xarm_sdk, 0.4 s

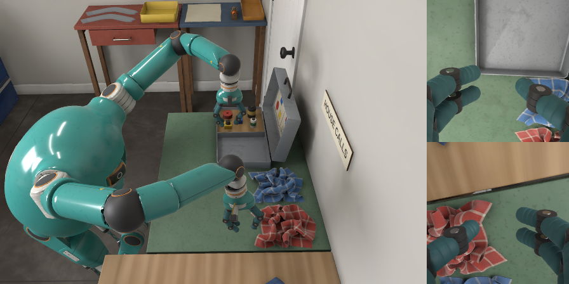R 610 -142 111, 20 -3 -98, -98 0 -20, 36, tips 0 -27 145, 12 26 147, -12 26 147. L 506 252 194, 0 0 -100, 99 17 0, 34, tips 0 26 145, 12 -25 147, -12 -25 147. Base. Camera 649 -796 1014, -14 74 -66, 98 17 -2
right.set_servo_cartesian([610.3, -141.6, 111.3, -168.6, -1.9, -90.5])
right.set_gripper_position(240)
right.move_thumb(0.0, -27.0, 145.3)
right.move_index(11.5, 25.7, 146.7)
right.move_middle(-11.5, 25.9, 146.7)
left.set_servo_cartesian([505.9, 252.1, 194.1, -179.8, -0.1, 99.7])
left.set_gripper_position(230)
left.move_thumb(0.0, 26.2, 145.1)
left.move_index(11.5, -24.9, 146.9)
left.move_middle(-11.5, -25.0, 146.7)
base.move(0.0, 0.0, 0.0)

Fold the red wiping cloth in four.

right.set_servo_cartesian([682.0, -134.6, 65.2, -153.2, -0.6, -102.9])
right.set_gripper_position(241)
right.move_thumb(0.0, -26.8, 145.5)
right.move_index(11.5, 26.3, 147.1)
right.move_middle(-11.5, 25.9, 146.8)
left.set_servo_cartesian([505.9, 252.1, 194.3, -179.8, 0.0, 99.7])
left.set_gripper_position(232)
left.move_thumb(0.0, 26.5, 145.1)
left.move_index(11.5, -25.1, 147.2)
left.move_middle(-11.5, -25.3, 147.0)
